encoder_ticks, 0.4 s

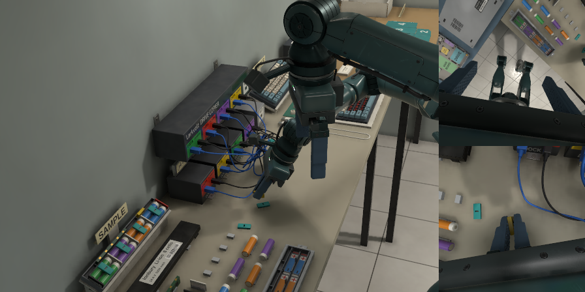R joints 65 72 -78 113 54 -61 52, 497 -349 54, 51 -3 -86, -6 -100 0, 9. L joints 148 10 -126 59 -32 105 -142, 455 102 465, 0 0 -100, 0 -100 0, 110. Torso joints 329. Base. Camera 602 806 915, -1 -85 -52, -100 6 -7
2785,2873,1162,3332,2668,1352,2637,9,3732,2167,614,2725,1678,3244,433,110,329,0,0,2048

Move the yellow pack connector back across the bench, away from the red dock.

2727,3077,1153,3422,2710,1476,2574,6,3732,2166,614,2725,1678,3244,433,110,329,0,0,2048
